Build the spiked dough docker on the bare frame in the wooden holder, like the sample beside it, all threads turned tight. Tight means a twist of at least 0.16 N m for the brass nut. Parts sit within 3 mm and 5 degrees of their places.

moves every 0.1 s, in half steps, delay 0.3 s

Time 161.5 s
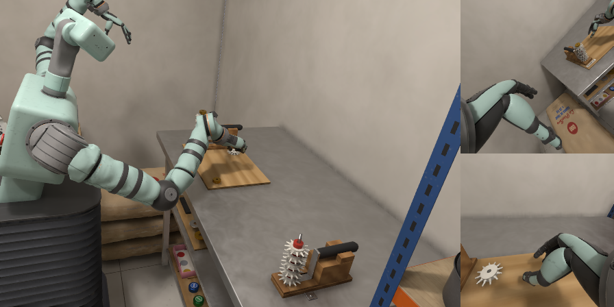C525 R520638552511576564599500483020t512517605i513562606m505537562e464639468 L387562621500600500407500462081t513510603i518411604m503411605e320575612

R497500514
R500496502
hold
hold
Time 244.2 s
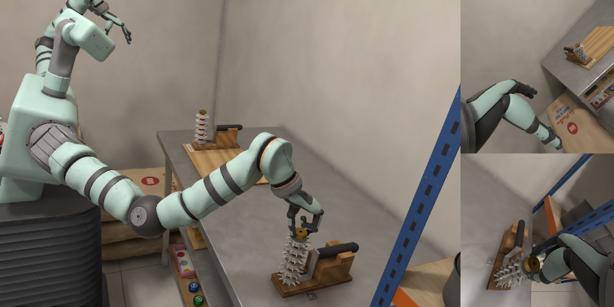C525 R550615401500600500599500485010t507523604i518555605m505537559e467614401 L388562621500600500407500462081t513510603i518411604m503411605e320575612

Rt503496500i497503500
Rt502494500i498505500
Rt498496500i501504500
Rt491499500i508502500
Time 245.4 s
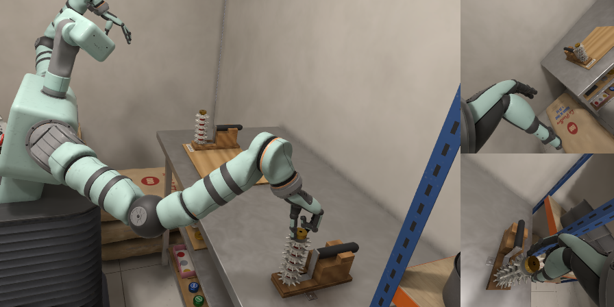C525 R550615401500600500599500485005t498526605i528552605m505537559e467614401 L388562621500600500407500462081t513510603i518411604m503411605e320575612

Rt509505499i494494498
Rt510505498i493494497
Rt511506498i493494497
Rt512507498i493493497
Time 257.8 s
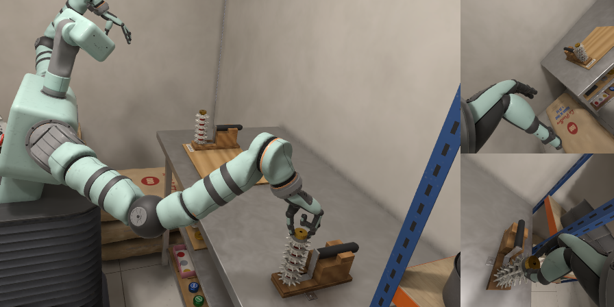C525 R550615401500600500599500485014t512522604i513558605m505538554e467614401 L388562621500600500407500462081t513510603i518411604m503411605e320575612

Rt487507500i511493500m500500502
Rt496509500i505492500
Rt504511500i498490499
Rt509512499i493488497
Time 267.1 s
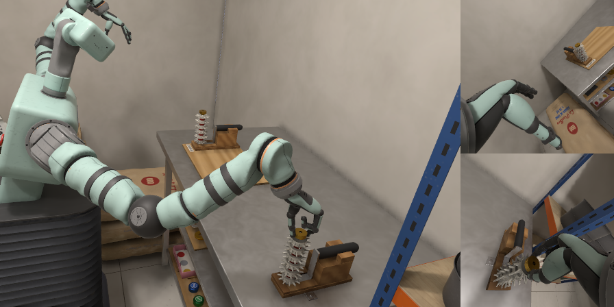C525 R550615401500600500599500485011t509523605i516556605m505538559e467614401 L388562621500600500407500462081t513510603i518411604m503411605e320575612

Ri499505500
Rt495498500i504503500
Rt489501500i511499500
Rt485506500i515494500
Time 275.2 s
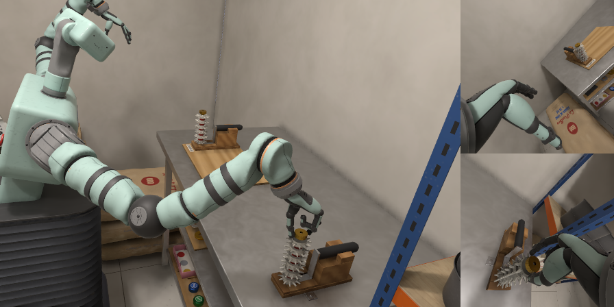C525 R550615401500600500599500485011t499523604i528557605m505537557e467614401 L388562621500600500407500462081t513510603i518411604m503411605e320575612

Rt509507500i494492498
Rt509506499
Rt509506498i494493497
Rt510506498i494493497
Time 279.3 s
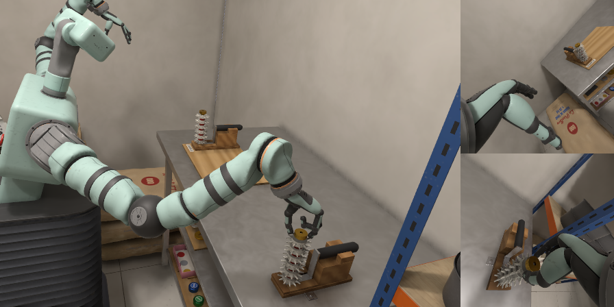C525 R550615401500600500599500485018t514518604i513561605m505537560e467614401 L388562621500600500407500462081t513510603i518411604m503411605e320575612

Ri500494500
Rt500505500i500494500
Rt500504500i500499500
Rt500501500
Rt501516495i502481494m500500499
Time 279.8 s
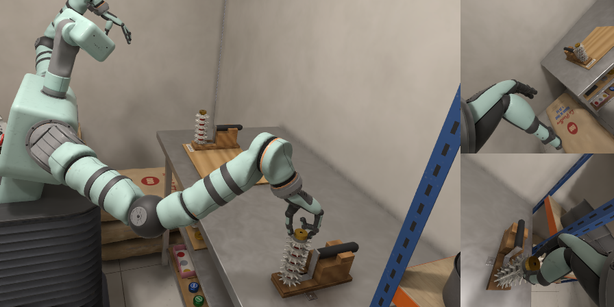C525 R550615401500600500599500485015t513520604i513559606m505537562e467614401 L388562621500600500407500462081t513510603i518411604m503411605e320575612

Rt503530487i505466485m500500497
Rt505539479i508459476
Rm500500497
Rt504539479i508460476m500500497
hold
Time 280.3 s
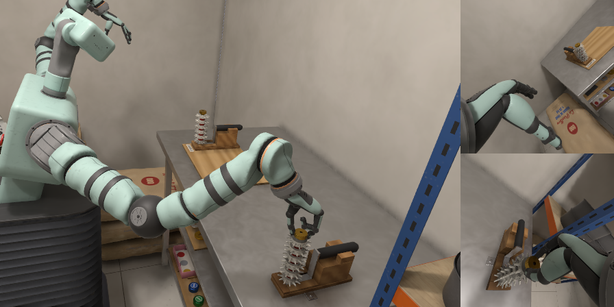C525 R550615401500600500599500485010t514524604i513556605m506537560e467614401 L388562621500600500407500462081t513510603i518411604m503411605e320575612

Rm500500497
hold
hold
Rm500500498
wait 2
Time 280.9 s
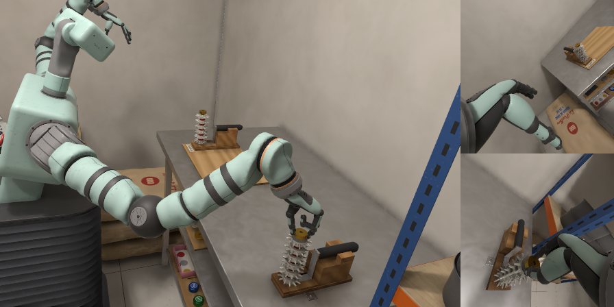C525 R550615401500600500599500485009t514524604i512556605m506537554e467614401 L388562621500600500407500462081t513510603i518411604m503411605e320575612

Rm500501498
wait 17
R498496498500504500500
R498496498500508500500
R496496500500508500500
R496496500500506498500
R498496500500506498500
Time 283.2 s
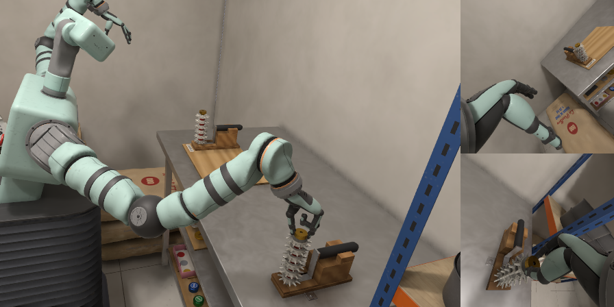C525 R550615401500600500598500483010t514524604i512556605m506538552e467614401 L388562621500600500407500462081t513510603i518411604m503411605e320575612

R498496500500508500500
R498496500500508500500
R496496500500508500500
R496496498500508500500
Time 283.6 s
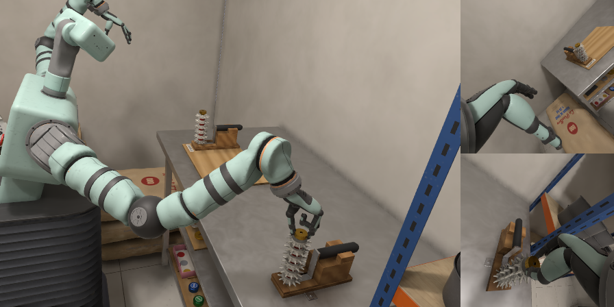C525 R550615401500600500597500477010t513524604i513556605m506538552e468614401 L388562621500600500407500462081t513510603i518411604m503411605e320575612

R498496498500508500500
R498496500500508500500t507538478
R496496500500508500500
R496496500500506500500
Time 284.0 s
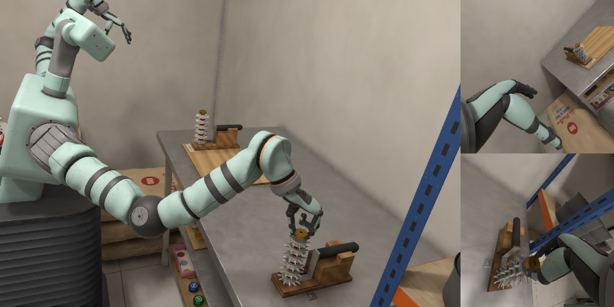C525 R550615401500600500596500471010t511524604i513556605m506538552e468614402 L388562621500600500407500462081t513510603i518411604m503411605e320575612

R498496498500508500500
R498496498500508500500t509538479
hold
R496496500500504500500
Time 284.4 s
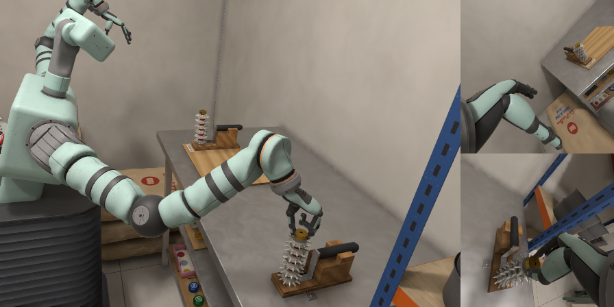C525 R550615401500600500594500466009t510525604i513556605m506538552e468614402 L388562621500600500407500462081t513510603i518411604m503411605e320575612

hold
R498496498500502500500t511538478i508460476
R498496498500502500500
R498496500500500500500
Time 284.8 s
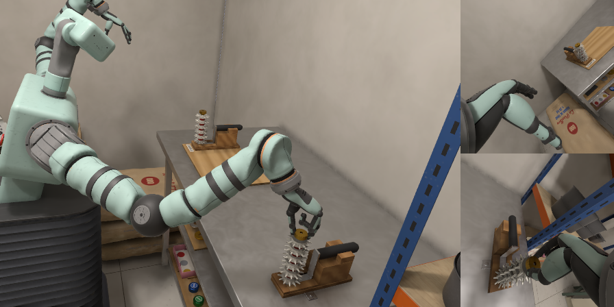C525 R550615401500600500593500463009t510525604i513556605m506538552e468614403 L388562621500600500407500462081t513510603i518411604m503411605e320575612

hold
hold
hold
hold
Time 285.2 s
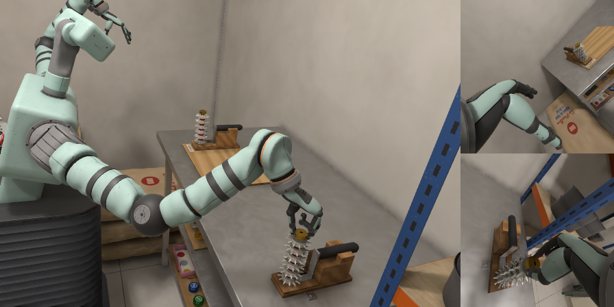C525 R550615401500600500593500463010t511525604i513556605m506538552e468614403 L388562621500600500407500462081t513510603i518411604m503411605e320575612

Rt511538479i508462478
Rt506520493i503480493
Rt499500500i501500500
Rt499499500i500501500
R498498498t500499500i499502500
Rt500499500i499502500
Rt501498500i500503500
Rt501490500i500508500m500499504
Rt502487500i500509500m500498506
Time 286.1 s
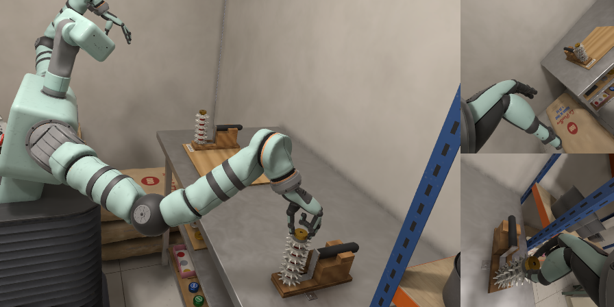C525 R550615401500600500593500462013t510522604i514558606m506538552e468614403 L388562621500600500407500462081t513510603i518411604m503411605e320575612

Rt501491500i499506500m500498506
Rt501497500m500500505
Rm500501504
hold
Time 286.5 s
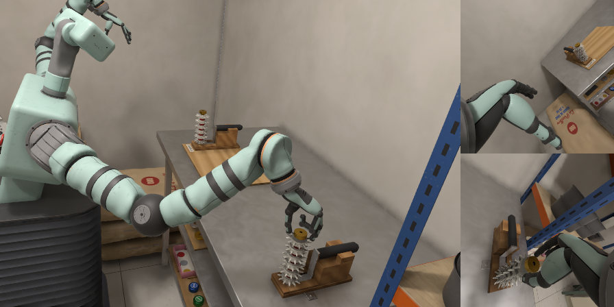C525 R550615401500600500593500462028t512511605i513567606m506536558e468614403 L388562621500600500407500462081t513510603i518411604m503411605e320575612

hold
Rm500500501
hold
hold
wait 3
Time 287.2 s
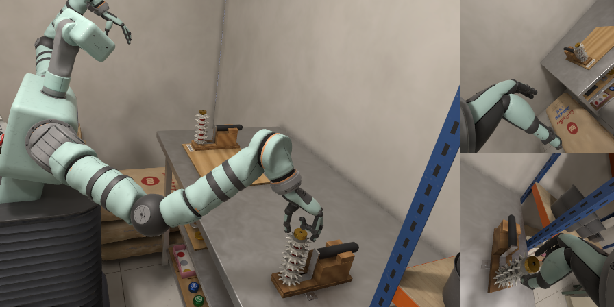C525 R550615401500600500593500462028t513511604i513567606m506537562e468614403 L388562621500600500407500462081t513510603i518411604m503411605e320575612

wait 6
R496496500500496500500
R496496500500492500500
R498496498500490500500
R498496498500490500500
R498498500500492500500
R498498500500492500500
R498498500500490500500
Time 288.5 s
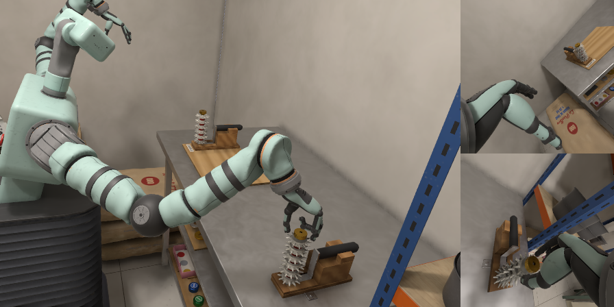C525 R550615401500600500595500468028t513511604i513567606m506537562e468614402 L388562621500600500407500462081t513510603i518411604m503411605e320575612

R498496500500490498500
R496496498500490498500
R496498498500490500500
R498498500500490500500
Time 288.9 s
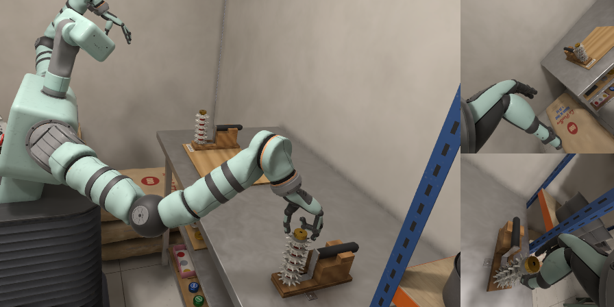C525 R550615401500600500597500475028t513511604i513567606m506537562e468614402 L388562621500600500407500462081t513510603i518411604m503411605e320575612

R498496500502492500500
hold
R498496500500498500500
hold
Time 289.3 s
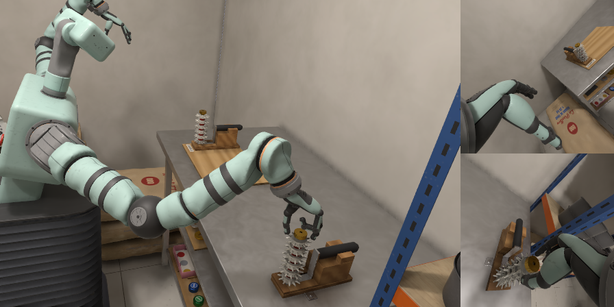C525 R550615401500600499598499481028t513511604i513567606m506537562e467614401 L388562621500600500407500462081t513510603i518411604m503411605e320575612

hold
R496498498508504497500i500499500
R496498496518508493500t501506500i501494499
R496498494523510488500t500502500i500498500
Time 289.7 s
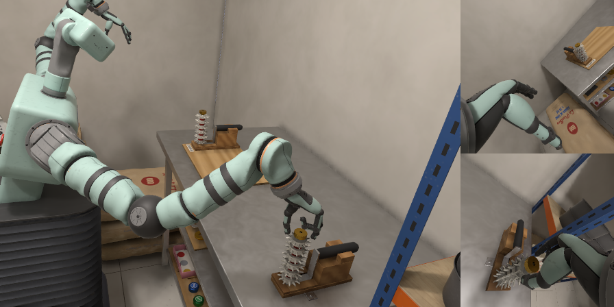C525 R550615401500600500599500484028t513511604i513567606m506537562e467614401 L388562621500600500407500462081t513510603i518411604m503411605e320575612

R495500492529512486500
R495500492531512486500
R496500494531512486500i500501500
R496500496531512486500
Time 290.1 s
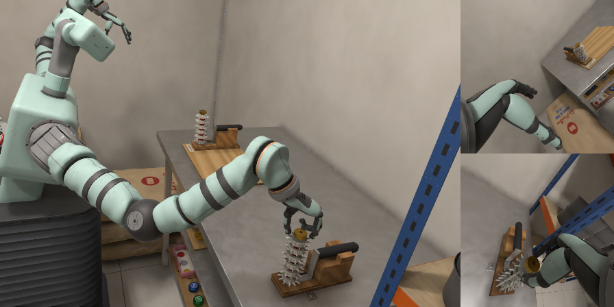C525 R550615400507599514597496477024t513514605i513564606m506537562e465618399 L388562621500600500407500462081t513510603i518411604m503411605e320575612

R496500494531512486500
R496500494531512486500
R496502494531512486500
R496500494531514486500
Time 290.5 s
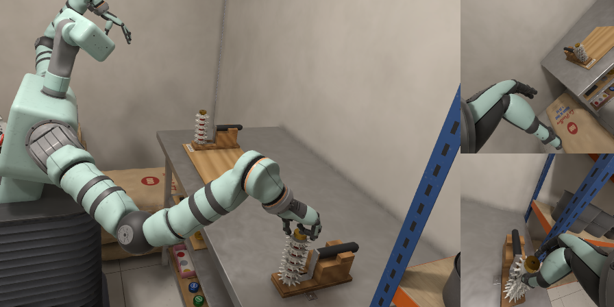C525 R550616400520591536594493467025t513513605i513566606m506537562e461624397 L388562621500600500407500462081t513510603i518411604m503411605e320575612

R496502496533514486500
R496502496533512486500
R496502496531512486500
R496502498531512486500
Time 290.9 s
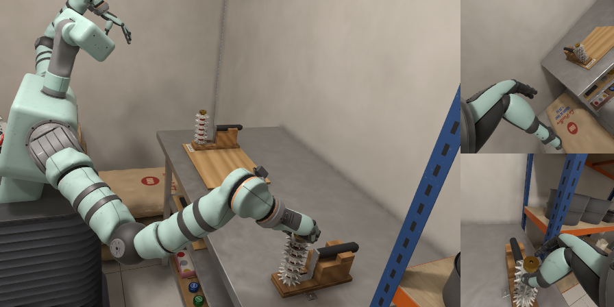C525 R550616399534577554589492456025t513513605i513566606m506537562e458632397 L388562621500600500407500462081t513510603i518411604m503411605e320575612

R496502498531512484500
R496502498531512484500e494540528
R498502498529512486500
R498500500525510488500
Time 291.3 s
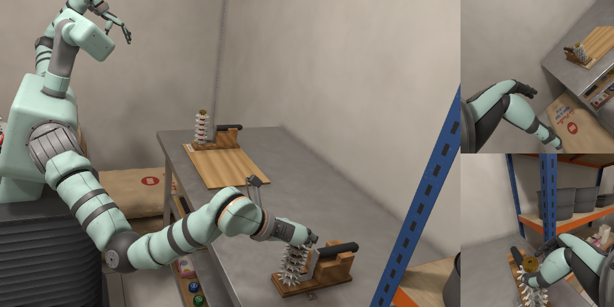C525 R550616399545560566585495447025t513513605i513566606m506537562e455639399 L388562621500600500407500462081t513510603i518411604m503411605e320575612

R498500500521508491500
R502500506514506495500
R507498510
R507496508
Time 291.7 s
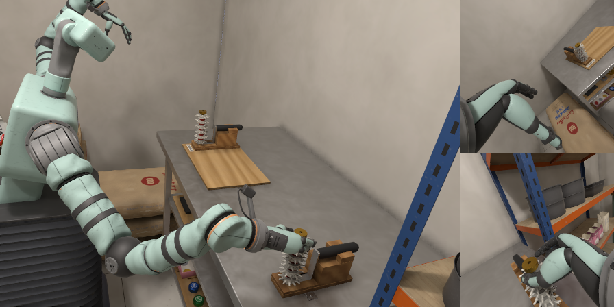C525 R550617399557540572579498439025t513513605i513566606m506537562e453647404 L388562621500600500407500462081t513510603i518411604m503411605e320575612

hold
R498498500
Rt500503500i500496500
Rt500505500i500494500
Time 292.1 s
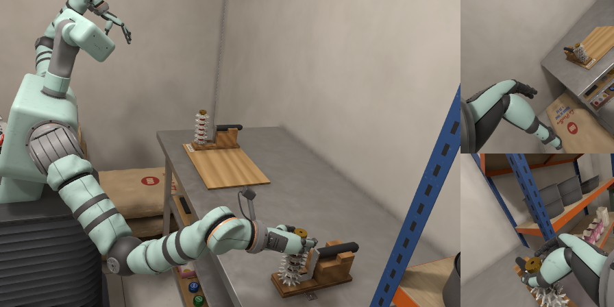C525 R551617401559534573578500437025t513513605i513566606m506537562e454648407 L388562621500600500407500462081t513510603i518411604m503411605e320575612

Rt500505500
Rt500505500i500493500
Rt500504500i500493500
Rt500504500i500493500
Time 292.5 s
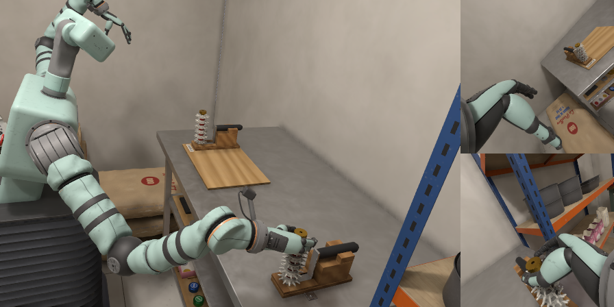C525 R551617401559534573578500437020t513516605i513562606m506537562e454648407 L388562621500600500407500462081t513510603i518411604m503411605e320575612

Rt500505500i501493500
Rt500505500i501493500
Rt500501500i500496500
Rt501516495i502483493m500500499
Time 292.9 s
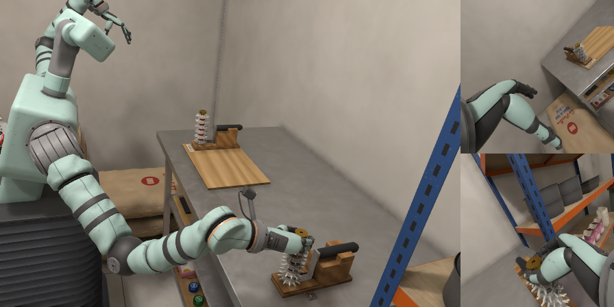C525 R551617401559534573578500437013t513520605i513555606m506537562e454648407 L388562621500600500407500462081t513510603i518411604m503411605e320575612

Rt503531486i506470483m500500497
Rt505541477i509462473
Rt505539478i508465475m500500497
Ri508467477m500500498
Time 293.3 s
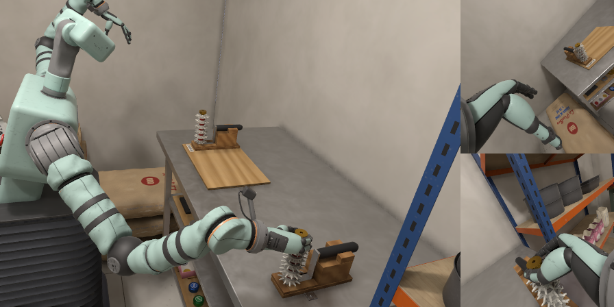C525 R551617401559534573578500437008t513523604i513550606m506537562e454648407 L388562621500600500407500462081t513510603i518411604m503411605e320575612

Rm500500498
R496494498t504537479i507469478m500500498
hold
R498494498
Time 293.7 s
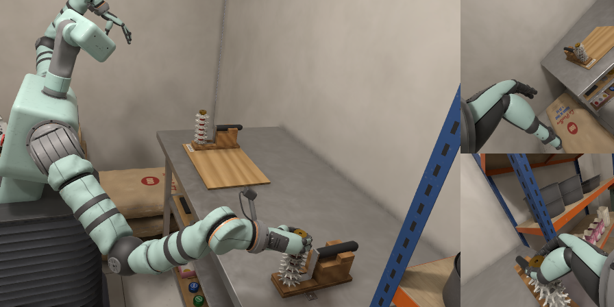C525 R552617401559534573578500437003t514526603i514545603m506539556e454648407 L388562621500600500407500462081t513510603i518411604m503411605e320575612

R498494498
R498494498
R498494500
R498494500
R498494500
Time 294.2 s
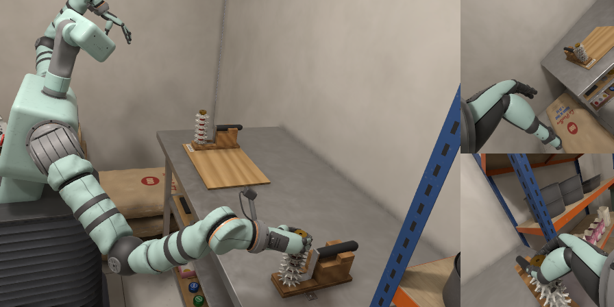C525 R552617401559534573578500437002t514528603i514545603m505540554e454648407 L388562621500600500407500462081t513510603i518411604m503411605e320575612

R500494500
hold
hold
hold
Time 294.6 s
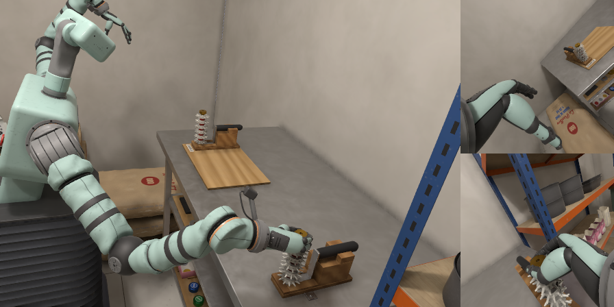C525 R552617402559534573578500437002t514528603i514545603m505540554e454648407 L388562621500600500407500462081t513510603i518411604m503411605e320575612

R498496500500508500500m500498500
R498496500500516500500
R498496500498520500500
R498496500498520500500
R498496500500514500500
